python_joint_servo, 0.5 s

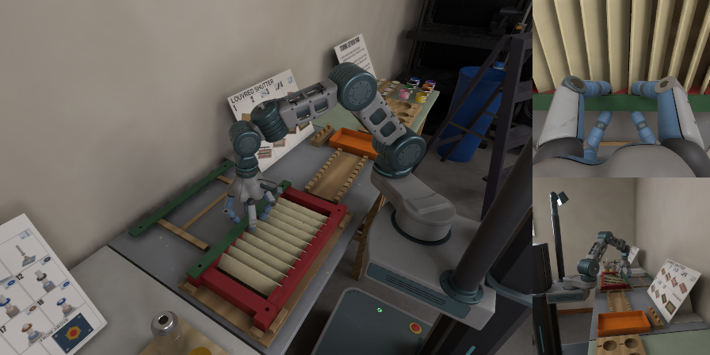R joints 39 -86 36 83 -2 62 5, 488 227 58, -3 0 -100, 72 70 -2, 55, tips 0 -37 157, 37 0 157, 0 37 157, -37 0 157. Torso joints 582. Base. Camera 84 774 696, 43 -68 -59, -84 -54 1
arm.servo_j([0.687, -1.508, 0.630, 1.440, -0.040, 1.090, 0.085])
arm.gripper.move(0.055)
arm.move_thumb(0.000, -0.037, 0.157)
arm.move_index(0.037, 0.000, 0.157)
arm.move_middle(0.000, 0.037, 0.157)
arm.move_ring(-0.037, 0.000, 0.157)
torso.move(0.582)
base.move(0.000, 0.000, 0.000)

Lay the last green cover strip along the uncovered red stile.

arm.servo_j([0.684, -1.503, 0.620, 1.436, -0.039, 1.105, 0.084])
arm.gripper.move(0.065)
arm.move_thumb(0.000, -0.043, 0.158)
arm.move_index(0.042, 0.000, 0.157)
arm.move_middle(0.000, 0.043, 0.157)
arm.move_ring(-0.043, 0.000, 0.157)
